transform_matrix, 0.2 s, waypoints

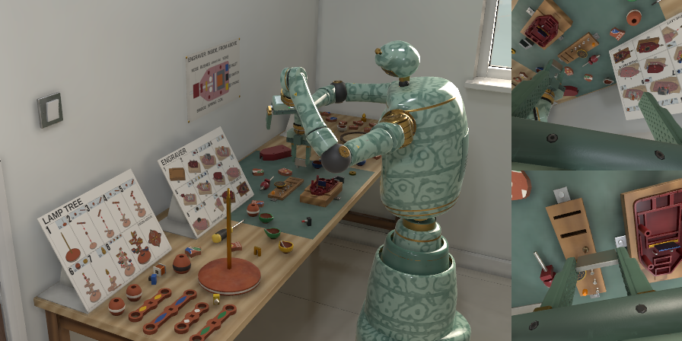R 482 -5 123, 0 0 -100, -99 15 0, 47. L 456 319 375, 24 -43 -87, 87 49 -1, 110. Base. Camera -139 2398 1079, 30 -88 -38, -95 -32 1
right matrix: -0.147 -0.989 0.000 0.482 -0.989 0.147 0.002 -0.005 -0.002 0.000 -1.000 0.123; gripper: 0.047
left matrix: -0.435 0.869 0.236 0.456 0.754 0.495 -0.432 0.319 -0.492 -0.010 -0.870 0.375; gripper: 0.110
base: 0.000 0.000 0.000

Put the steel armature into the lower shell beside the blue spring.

right matrix: -0.147 -0.989 -0.003 0.437 -0.989 0.147 0.001 0.011 -0.001 0.003 -1.000 0.124; gripper: 0.045
left matrix: -0.435 0.869 0.236 0.456 0.754 0.495 -0.432 0.319 -0.492 -0.009 -0.871 0.375
